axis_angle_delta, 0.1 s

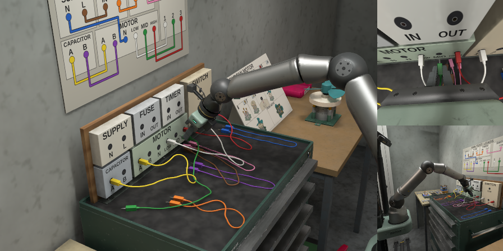R 748 -86 1037, 58 0 -81, 0 -100 0, 12. Camera -7 1069 1732, 49 -76 -43, -85 -53 -3

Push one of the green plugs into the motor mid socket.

position: 0.7 0.0 0.0; gripper: 0.0
